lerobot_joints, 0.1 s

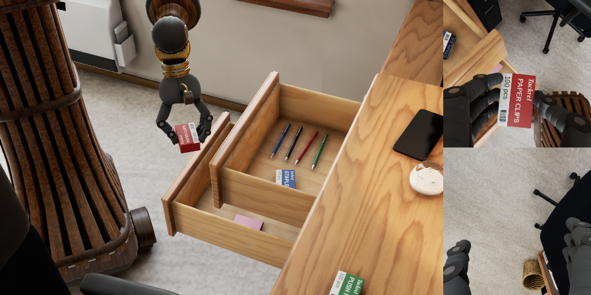R joints 45 21 51 15 -98 -103, 660 -453 825, 0 0 -100, 0 100 0, 126, tips 0 -75 145, 23 74 147, 0 74 147, -23 74 147. L joints -37 35 128 22 -67 108, 316 330 729, 33 -3 -94, -7 -100 1, 39, tips 0 28 144, 23 -28 147, 0 -28 146, -23 -29 146. Torso joints 744. Camera 1294 129 1635, -69 20 -69, 33 94 -6
{"right_j1.pos": 45.2, "right_j2.pos": 21.1, "right_j3.pos": 50.6, "right_j4.pos": 14.8, "right_j5.pos": -97.6, "right_j6.pos": -103.3, "right_grip.pos": 100, "right_thumb_x.pos": 0.0, "right_thumb_y.pos": -75.3, "right_thumb_z.pos": 145.1, "right_index_x.pos": 23.0, "right_index_y.pos": 73.6, "right_index_z.pos": 146.7, "right_middle_x.pos": 0.0, "right_middle_y.pos": 73.6, "right_middle_z.pos": 146.7, "right_ring_x.pos": -23.0, "right_ring_y.pos": 73.6, "right_ring_z.pos": 146.7, "left_j1.pos": -37.3, "left_j2.pos": 35.3, "left_j3.pos": 127.7, "left_j4.pos": 22.1, "left_j5.pos": -66.5, "left_j6.pos": 107.9, "left_grip.pos": 31, "left_thumb_x.pos": 0.0, "left_thumb_y.pos": 28.3, "left_thumb_z.pos": 144.3, "left_index_x.pos": 23.0, "left_index_y.pos": -27.8, "left_index_z.pos": 146.5, "left_middle_x.pos": 0.0, "left_middle_y.pos": -28.3, "left_middle_z.pos": 146.4, "left_ring_x.pos": -23.0, "left_ring_y.pos": -28.6, "left_ring_z.pos": 146.4, "t1.pos": 743.9}

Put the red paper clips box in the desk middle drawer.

{"right_j1.pos": 45.2, "right_j2.pos": 21.1, "right_j3.pos": 50.5, "right_j4.pos": 14.8, "right_j5.pos": -97.5, "right_j6.pos": -103.4, "right_grip.pos": 100, "right_thumb_x.pos": 0.0, "right_thumb_y.pos": -75.3, "right_thumb_z.pos": 145.1, "right_index_x.pos": 23.0, "right_index_y.pos": 73.6, "right_index_z.pos": 146.8, "right_middle_x.pos": 0.0, "right_middle_y.pos": 73.6, "right_middle_z.pos": 146.8, "right_ring_x.pos": -23.0, "right_ring_y.pos": 73.6, "right_ring_z.pos": 146.8, "left_j1.pos": -39.2, "left_j2.pos": 28.0, "left_j3.pos": 121.7, "left_j4.pos": 15.8, "left_j5.pos": -60.8, "left_j6.pos": 107.8, "left_grip.pos": 19, "left_thumb_x.pos": 0.0, "left_thumb_y.pos": 1.4, "left_thumb_z.pos": 134.1, "left_index_x.pos": 23.0, "left_index_y.pos": -11.2, "left_index_z.pos": 142.4, "left_middle_x.pos": 0.0, "left_middle_y.pos": -12.7, "left_middle_z.pos": 142.4, "left_ring_x.pos": -23.0, "left_ring_y.pos": -12.1, "left_ring_z.pos": 142.4, "t1.pos": 744.0}
